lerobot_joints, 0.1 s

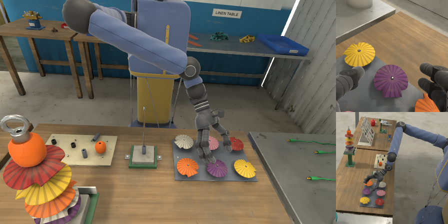R joints 105 8 -111 99 -44 -29 -133, 875 254 105, 65 37 -67, 58 -81 11, 101, tips 0 -63 177, 15 61 178, -15 61 178. Torso joints 565. Base. Camera 1361 -14 655, -80 8 -60, 4 100 9
{"j1.pos": 105.2, "j2.pos": 8.3, "j3.pos": -111.1, "j4.pos": 98.6, "j5.pos": -43.8, "j6.pos": -29.5, "j7.pos": -133.0, "grip.pos": 67, "thumb_x.pos": 0.0, "thumb_y.pos": -62.8, "thumb_z.pos": 176.9, "index_x.pos": 15.2, "index_y.pos": 60.7, "index_z.pos": 178.4, "middle_x.pos": -15.2, "middle_y.pos": 61.4, "middle_z.pos": 178.4, "t1.pos": 564.5, "forward.pos": 0.0, "left.pos": 0.0, "turn_left.pos": 0.0}

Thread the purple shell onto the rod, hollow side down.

{"j1.pos": 103.6, "j2.pos": 8.4, "j3.pos": -112.2, "j4.pos": 97.0, "j5.pos": -40.5, "j6.pos": -29.0, "j7.pos": -136.9, "grip.pos": 67, "thumb_x.pos": 0.0, "thumb_y.pos": -63.0, "thumb_z.pos": 176.9, "index_x.pos": 15.2, "index_y.pos": 61.0, "index_z.pos": 178.4, "middle_x.pos": -15.2, "middle_y.pos": 61.8, "middle_z.pos": 178.4, "t1.pos": 564.4, "forward.pos": 0.0, "left.pos": -0.1, "turn_left.pos": 0.0}
